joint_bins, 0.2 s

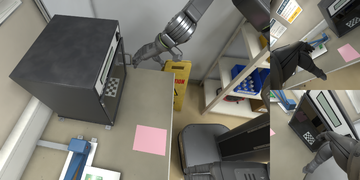R joints 126 47 -123 109 -101 66 -117, 545 -212 256, -8 -10 -99, 100 -3 -8, 81, tips 13 -17 100, 18 95 100, 3 96 102, -10 96 99, -24 94 81. L joints 153 51 -123 126 96 -71 69, 435 174 373, 0 0 -100, -100 0 0, 81, tips 13 10 103, 18 -89 104, 3 -89 105, -11 -90 102, -24 -88 86. Torso joints 706. Camera 588 178 728, 2 -50 -86, -100 0 -2

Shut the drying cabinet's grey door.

done
